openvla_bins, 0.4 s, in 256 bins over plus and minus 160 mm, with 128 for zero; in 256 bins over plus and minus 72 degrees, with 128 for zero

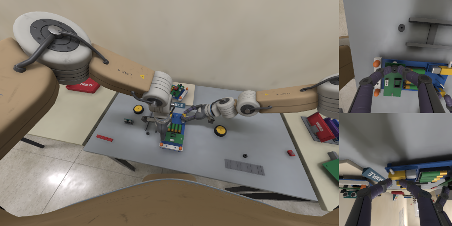R 84 8 644, -64 12 76, -47 72 -52, 14, tips 0 -16 146, 0 15 147. L -26 103 568, 1 58 82, 8 -81 58, 9, tips 0 11 145, 0 -15 146. Base. Head 0 54. Camera 1383, 0 -58 -81

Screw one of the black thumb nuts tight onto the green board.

128 128 128 128 128 128 32 128 128 128 128 128 128 128 128 128 129 178 200 0 128 128 128 128 128 128 128 128 128 128 128
